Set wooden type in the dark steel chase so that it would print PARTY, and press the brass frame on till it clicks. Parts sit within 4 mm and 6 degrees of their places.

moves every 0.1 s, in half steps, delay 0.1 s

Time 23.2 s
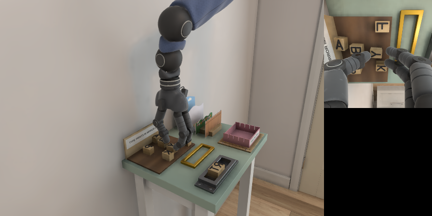C521 R507588414501600500574499433032t500472677i515527678m485526678e594447453

R504500492
R507498491
R509498490
R509498490
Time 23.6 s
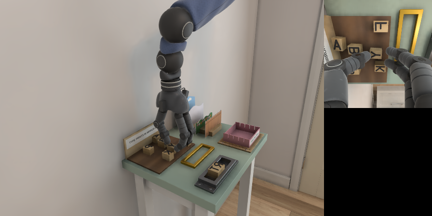C521 R508589413501600500574499433032t500472677i515527678m485526678e594447453

hold
R501498496
hold
hold
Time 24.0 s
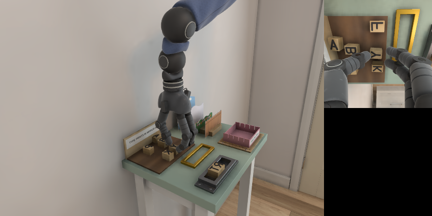C521 R509589412501600500574499433032t500472677i515527678m485526678e594447453

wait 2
R498500501
R497502503
R496506501
R497508499t500504500i500496500m500497500
